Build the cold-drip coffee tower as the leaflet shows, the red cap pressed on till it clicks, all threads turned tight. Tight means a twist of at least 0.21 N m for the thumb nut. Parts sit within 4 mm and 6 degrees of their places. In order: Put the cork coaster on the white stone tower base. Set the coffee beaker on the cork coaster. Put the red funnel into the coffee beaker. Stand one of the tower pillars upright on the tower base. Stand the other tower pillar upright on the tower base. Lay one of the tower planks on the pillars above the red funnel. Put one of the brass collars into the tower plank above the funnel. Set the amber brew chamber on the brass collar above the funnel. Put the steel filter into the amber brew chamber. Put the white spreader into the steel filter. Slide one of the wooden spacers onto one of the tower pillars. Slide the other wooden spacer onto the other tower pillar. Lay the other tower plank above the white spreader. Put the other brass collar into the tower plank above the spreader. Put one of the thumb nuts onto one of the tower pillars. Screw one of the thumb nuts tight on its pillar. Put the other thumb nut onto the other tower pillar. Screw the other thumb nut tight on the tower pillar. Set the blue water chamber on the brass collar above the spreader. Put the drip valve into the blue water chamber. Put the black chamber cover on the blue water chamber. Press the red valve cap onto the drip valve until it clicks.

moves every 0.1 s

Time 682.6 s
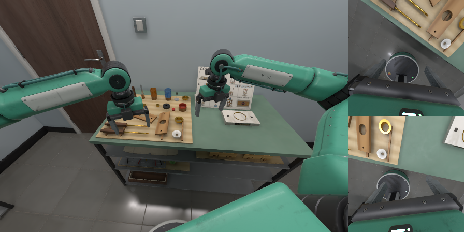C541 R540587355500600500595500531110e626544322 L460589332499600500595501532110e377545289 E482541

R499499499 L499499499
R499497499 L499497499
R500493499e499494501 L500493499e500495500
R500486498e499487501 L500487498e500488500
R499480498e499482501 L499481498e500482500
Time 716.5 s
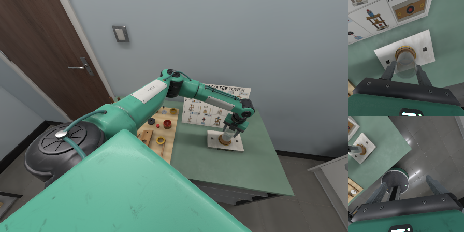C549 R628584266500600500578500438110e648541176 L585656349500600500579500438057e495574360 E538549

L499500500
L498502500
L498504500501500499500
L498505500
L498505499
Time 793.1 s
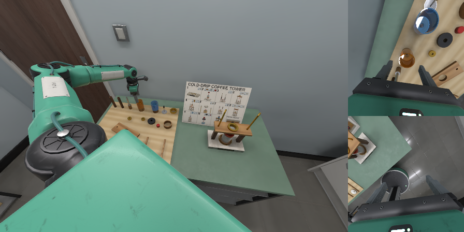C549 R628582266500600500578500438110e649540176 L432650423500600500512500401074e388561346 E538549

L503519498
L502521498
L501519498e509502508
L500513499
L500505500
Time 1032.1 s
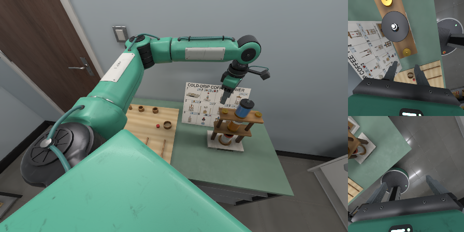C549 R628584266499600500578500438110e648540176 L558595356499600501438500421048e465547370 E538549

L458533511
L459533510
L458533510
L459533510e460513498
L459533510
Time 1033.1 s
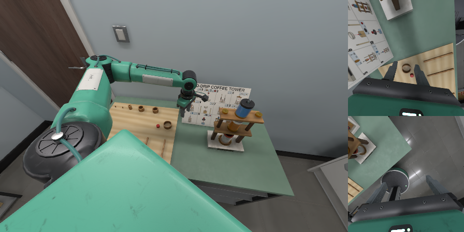C549 R628584266500600500578500438110e649540176 L515632368499600501438500422048e422563366 E538549

L460533510500499499500e468505487
L459533510
L459533510500500500500
L460533510
L460533510
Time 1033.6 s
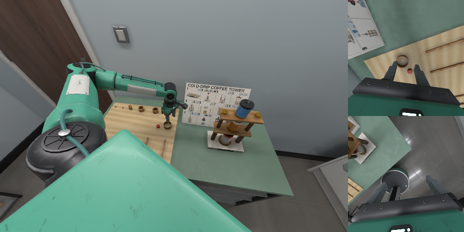C549 R628585266500600500578500438110e649541176 L493651374500600500438500421048e405567358 E538549

L460532510
L461531510
L462531510
L468526508
L477518505
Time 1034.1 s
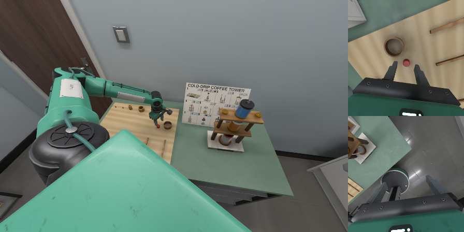C549 R628585266500600500578500438110e649541176 L473668379500600500438500421048e395568352 E538549

L487509502
hold
hold
L500499499
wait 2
L501499499
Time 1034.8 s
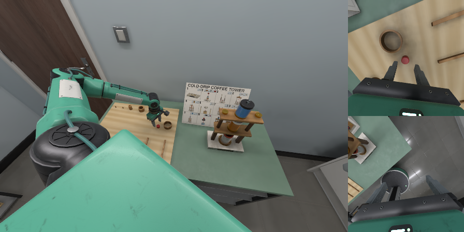C549 R628585266500600500578500438110e649541176 L470671380500600500438500421048e394568351 E538549

hold
hold
hold
L501508500
L502517500500500499500
L501520499e512507507
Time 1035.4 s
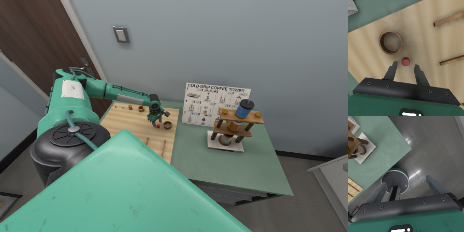C549 R628585266500600500578500438110e649541176 L471675380500600500438500421048e396570352 E538549

L500518499
L500510500
hold
hold
hold
hold
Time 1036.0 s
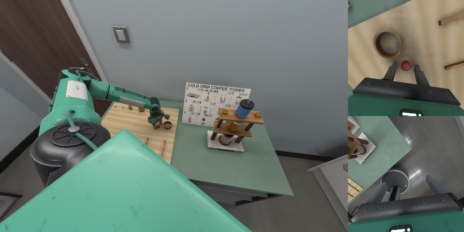C549 R628584266500600500578500438110e649541176 L471680380500600500438500421048e398571353 E538549

L500499499500499500468
hold
L500499499500500500500
hold
hold
hold
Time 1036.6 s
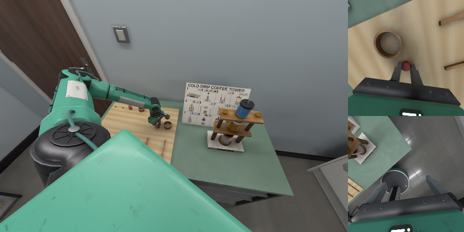C549 R628584266500600500578500438110e649541176 L471680380500600500439500421025e398571353 E538549

L500490499
L500480499
L501476499
L504477497
L514480495
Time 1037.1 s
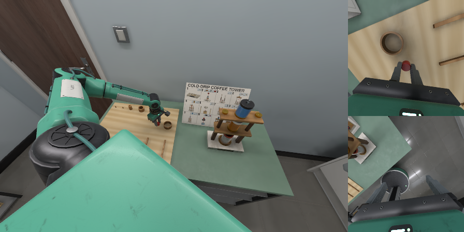C549 R628584266500600500578500438110e649541176 L472671380500600500439500421025e395568352 E538549

L524482493
L532477490
L536469488
L538465487e522495514
L538464488
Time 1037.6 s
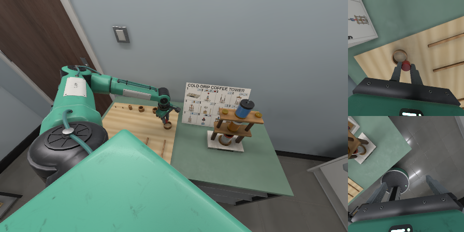C549 R628585266500600499578500438110e649541176 L489657375500600500439500421025e402567356 E538549

L539464488
L539464488
L539464488
L539464488
L539464488
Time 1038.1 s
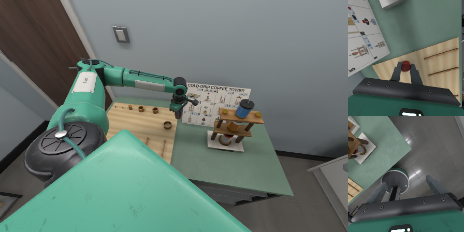C549 R628585266500600499578500438110e649541176 L510638369500600500439500421025e417565364 E538549

L540464488e538491513
L539464488e539488512
L538464489e540488510
L539464488e540487509
L539464489
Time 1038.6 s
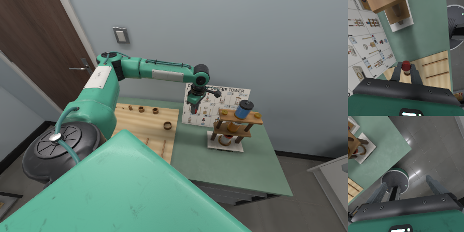C549 R628585266500600500578500438110e649541175 L531619363501600500439500421025e437559370 E538549

L539464488
L539462489
L538464488
L538465488
L539464489500501500500
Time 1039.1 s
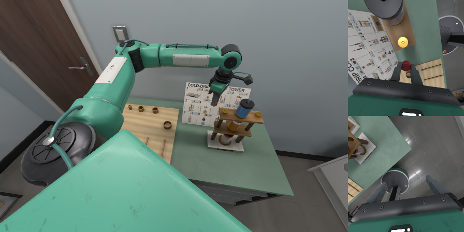C549 R628584266500600500578500438110e648540176 L553599357500600500439500421025e459550371 E538549

L539464489e545479493
L540465488
L541468488
L543478487
L544488487
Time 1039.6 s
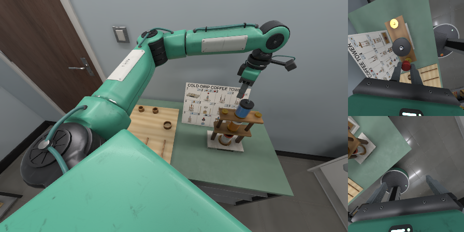C549 R628585266500600500578500438110e648541176 L575583350500600499438499421025e483541365 E538549

L535496490
L523499493
L510500497e513497494
Le504498498
hold
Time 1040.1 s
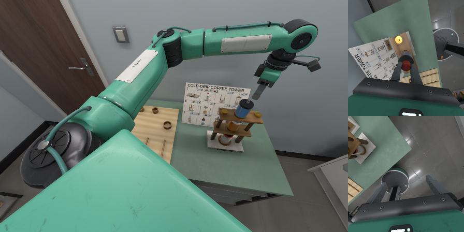C549 R628585266500600500578500438110e648541176 L587582347500600500438500421025e494540361 E538549

hold
hold
hold
hold
hold
hold
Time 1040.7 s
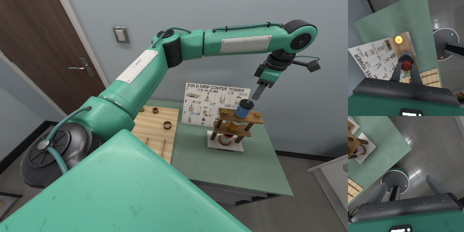C549 R628585266500600500578500438110e648541176 L587582347500600500438500421025e494540361 E538549

L497500500
L496502501
L495503501
L494503502
L494503502
